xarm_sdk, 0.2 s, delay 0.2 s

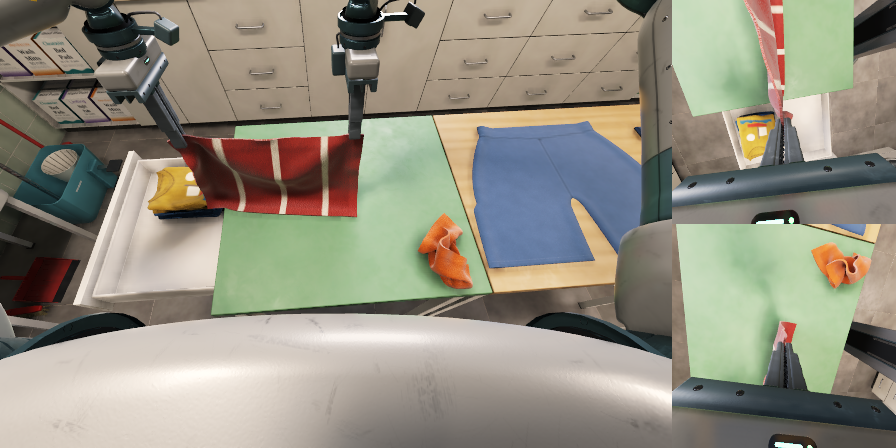R 542 -38 1061, -13 -1 -99, -99 -7 13, 3. L 518 326 1061, -13 -1 -99, -99 -7 13, 3. Base. Head 0 63. Camera 119 2 1465, 45 0 -89, 0 -100 0
right.set_servo_cartesian([542.4, -38.1, 1061.2, 172.3, -0.1, -86.2])
right.set_gripper_position(18)
left.set_servo_cartesian([518.2, 326.3, 1060.6, 172.7, 0.0, -86.2])
left.set_gripper_position(22)
base.move(0.0, 0.0, 0.0)
head.move(0.0, 63.1)

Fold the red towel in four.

right.set_servo_cartesian([584.8, -35.4, 1025.7, 171.9, -0.2, -86.2])
right.set_gripper_position(22)
left.set_servo_cartesian([560.6, 329.4, 1026.0, 172.2, 0.0, -86.2])
left.set_gripper_position(26)
